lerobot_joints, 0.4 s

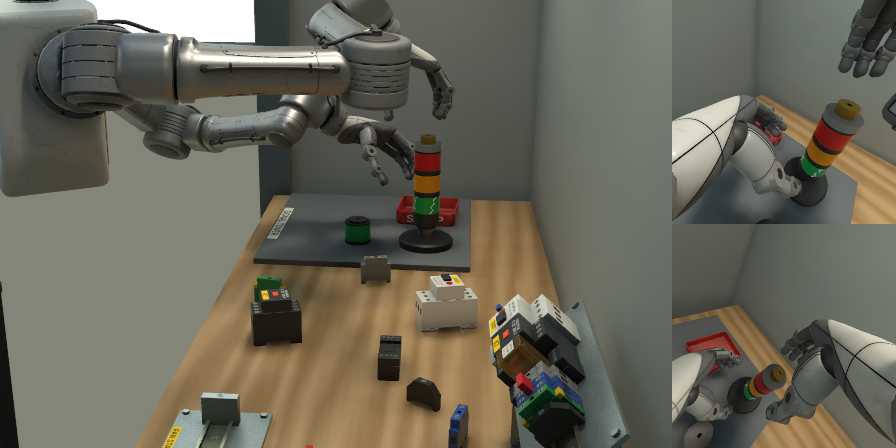R joints 80 39 -66 105 52 -95 89, 702 -56 271, -1 0 -100, 98 -19 -1, 79, tips 11 4 134, 25 100 135, 6 98 135, -11 99 131. L joints 44 30 -52 106 14 -65 108, 705 -6 142, 23 -65 -72, -94 -33 0, 77, tips 11 -6 134, 25 -100 135, 6 -99 135, -11 -99 131. Torso joints 741. Base. Camera -206 -1614 656, 41 85 -32, 90 -44 -1
{"right_j1.pos": 80.4, "right_j2.pos": 39.2, "right_j3.pos": -66.4, "right_j4.pos": 104.8, "right_j5.pos": 52.3, "right_j6.pos": -94.8, "right_j7.pos": 88.7, "right_grip.pos": 76, "right_thumb_x.pos": 10.9, "right_thumb_y.pos": 3.6, "right_thumb_z.pos": 133.9, "right_index_x.pos": 24.6, "right_index_y.pos": 99.9, "right_index_z.pos": 135.3, "right_middle_x.pos": 6.4, "right_middle_y.pos": 98.4, "right_middle_z.pos": 135.3, "right_ring_x.pos": -11.3, "right_ring_y.pos": 98.7, "right_ring_z.pos": 131.3, "left_j1.pos": 43.9, "left_j2.pos": 29.7, "left_j3.pos": -52.2, "left_j4.pos": 105.9, "left_j5.pos": 13.9, "left_j6.pos": -64.6, "left_j7.pos": 108.4, "left_grip.pos": 75, "left_thumb_x.pos": 11.2, "left_thumb_y.pos": -5.8, "left_thumb_z.pos": 134.0, "left_index_x.pos": 24.6, "left_index_y.pos": -100.0, "left_index_z.pos": 135.2, "left_middle_x.pos": 6.2, "left_middle_y.pos": -98.7, "left_middle_z.pos": 135.2, "left_ring_x.pos": -11.3, "left_ring_y.pos": -98.5, "left_ring_z.pos": 131.3, "t1.pos": 741.1, "forward.pos": 0.0, "left.pos": 0.0, "turn_left.pos": 0.0}

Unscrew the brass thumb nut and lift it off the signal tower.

{"right_j1.pos": 79.0, "right_j2.pos": 39.6, "right_j3.pos": -67.0, "right_j4.pos": 100.7, "right_j5.pos": 50.1, "right_j6.pos": -91.3, "right_j7.pos": 86.1, "right_grip.pos": 46, "right_thumb_x.pos": 14.0, "right_thumb_y.pos": 20.6, "right_thumb_z.pos": 133.8, "right_index_x.pos": 24.6, "right_index_y.pos": 83.8, "right_index_z.pos": 135.2, "right_middle_x.pos": 6.4, "right_middle_y.pos": 80.6, "right_middle_z.pos": 135.3, "right_ring_x.pos": -11.2, "right_ring_y.pos": 81.6, "right_ring_z.pos": 131.3, "left_j1.pos": 43.4, "left_j2.pos": 26.1, "left_j3.pos": -53.4, "left_j4.pos": 101.3, "left_j5.pos": 10.9, "left_j6.pos": -62.4, "left_j7.pos": 108.8, "left_grip.pos": 59, "left_thumb_x.pos": 11.8, "left_thumb_y.pos": -15.8, "left_thumb_z.pos": 133.9, "left_index_x.pos": 24.6, "left_index_y.pos": -89.9, "left_index_z.pos": 135.7, "left_middle_x.pos": 6.2, "left_middle_y.pos": -91.2, "left_middle_z.pos": 135.3, "left_ring_x.pos": -11.2, "left_ring_y.pos": -91.4, "left_ring_z.pos": 131.3, "t1.pos": 741.1, "forward.pos": 0.0, "left.pos": -0.1, "turn_left.pos": 0.0}
